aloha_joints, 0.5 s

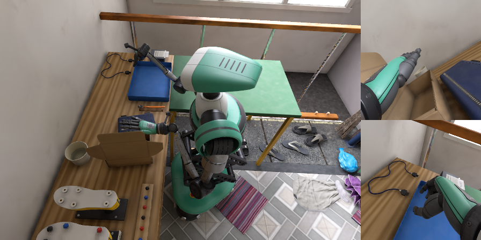R joints 23 32 29 111 -5 -103 69, 449 -583 152, 39 -4 -92, -9 -100 0, 27, tips 15 18 124, 15 75 125, 6 44 74, -10 40 66, -22 39 59. L joints 16 20 -60 131 -51 -70 58, 433 -23 115, 71 -8 -70, -70 7 -71, 28, tips 55 -104 74, 26 -141 101, 5 -153 102, -18 -145 98, -39 -120 88. Torso joints 220. Base. Camera 282 667 1094, -9 -61 -79, -99 10 3
[0.285, 0.346, -1.040, 2.291, -0.893, -1.217, 1.014, 0.29, 0.055, -0.104, 0.074, 0.026, -0.141, 0.101, 0.005, -0.153, 0.102, -0.018, -0.145, 0.098, -0.039, -0.120, 0.088, 0.396, 0.551, 0.504, 1.932, -0.080, -1.804, 1.210, 0.28, 0.015, 0.018, 0.124, 0.015, 0.075, 0.125, 0.006, 0.044, 0.074, -0.010, 0.040, 0.066, -0.022, 0.039, 0.059, 0.220, 0.000, 0.000, 0.000]

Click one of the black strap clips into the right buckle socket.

[0.311, 0.240, -1.022, 2.309, -0.802, -1.341, 0.877, 0.29, 0.055, -0.104, 0.074, 0.027, -0.144, 0.097, 0.005, -0.153, 0.102, -0.017, -0.144, 0.098, -0.040, -0.123, 0.085, 0.512, 0.611, 0.396, 1.711, -0.103, -1.794, 1.191, 0.28, 0.015, 0.018, 0.124, 0.014, 0.076, 0.125, 0.006, 0.044, 0.074, -0.010, 0.040, 0.066, -0.021, 0.039, 0.060, 0.220, 0.000, 0.000, 0.000]
